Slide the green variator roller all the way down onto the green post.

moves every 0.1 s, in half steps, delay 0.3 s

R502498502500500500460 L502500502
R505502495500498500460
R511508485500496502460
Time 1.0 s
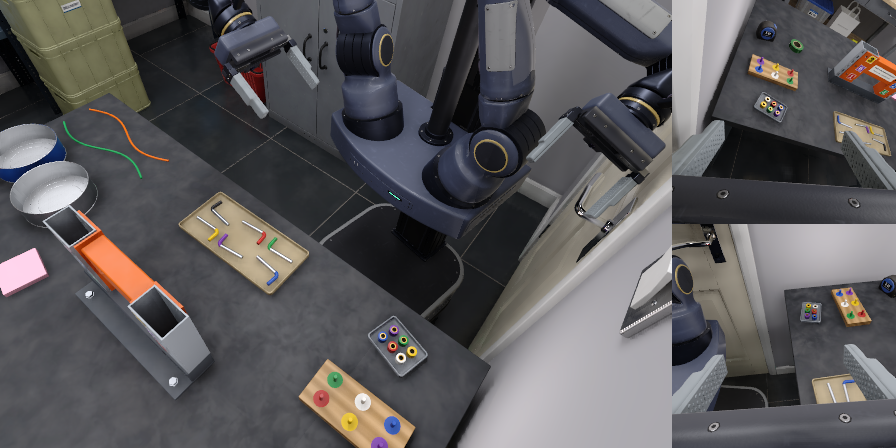C553 R487605393563552443434498425110e497547483 L589605349435557450425463555110e566550421

R523520468503494503500
R536532449503490503460
R546542432503486505460
R548548423504484507460
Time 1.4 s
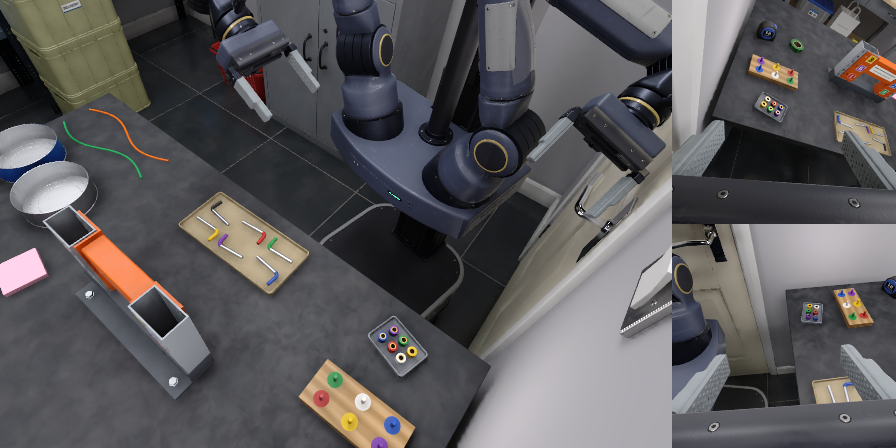C553 R488606391564553444435498424097e497547481 L589605349435557450425463555110e566550421

R551552419504482507500
R549552419503482505500
R549554419503482505500
R551556419504482507500
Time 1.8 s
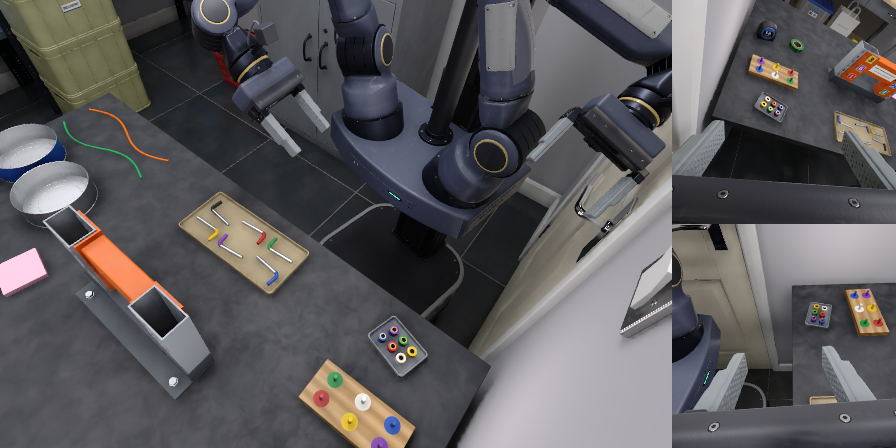C553 R499617374568558454446498416057e491550464 L589605349435557450425463555110e566550421

R550556421504484507500
R548556423504484507500
R548558423504482507500
R546560424503482505500
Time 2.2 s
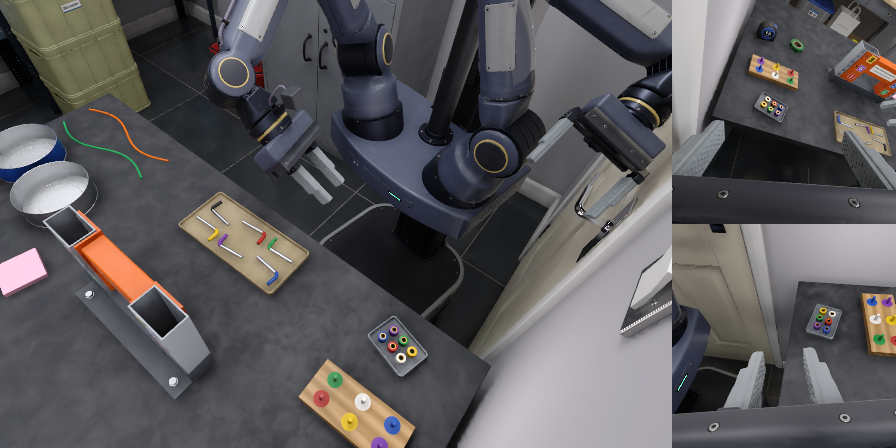C553 R507627358570562464456498410036e489555448 L589605348436557450425463554110e566550421

R547562426503486505500
R547562428501492504500 L500498502
R550562429500496502500
R550568429
